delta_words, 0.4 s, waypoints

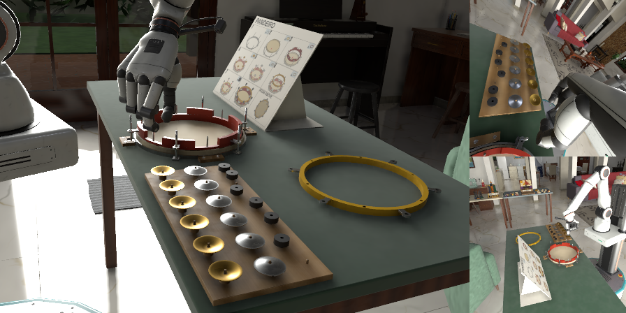R -138 327 932, 0 100 -1, -23 -1 -97, 28, tips 23 32 154, 23 101 157, 9 62 105, -14 57 94, -31 55 85. Base. Camera 426, 2 38 92, 100 -6 0

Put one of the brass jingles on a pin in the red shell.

R right 15 down 41 near 58 tipaway 1 cw 9 open 1t500500500i500500500m500500500r500500500l500500499 B500500500
